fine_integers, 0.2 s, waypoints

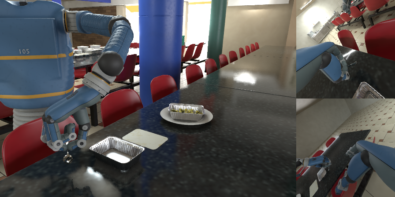R 655 -54 1016, 11 87 -47, 96 -22 -16, 154, tips 26 -17 196, 37 167 199, 7 168 200, -22 168 194. L 862 302 841, 13 -3 -99, -27 96 -7, 0, tips 30 -63 176, 33 -86 178, 11 -70 109, -18 -66 97. Camera 1534 434 1228, -93 18 -31, 19 98 0
65539,-5355,101616,-17823,-12901,-9022,15360,2632,-1732,19637,3710,16702,19851,697,16783,19960,-2207,16841,19372,86228,30162,84078,-4242,29829,-798,0,2987,-6258,17582,3349,-8577,17795,1119,-7029,10903,-1816,-6599,9685

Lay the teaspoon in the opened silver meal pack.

65570,-5373,101588,-17826,-12894,-9031,15360,2630,-1731,19637,3712,16702,19851,695,16783,19960,-2208,16840,19372,86136,30141,84598,-4221,29879,-811,0,2972,-6280,17573,3350,-8456,17723,1118,-7030,10999,-1816,-6599,9785
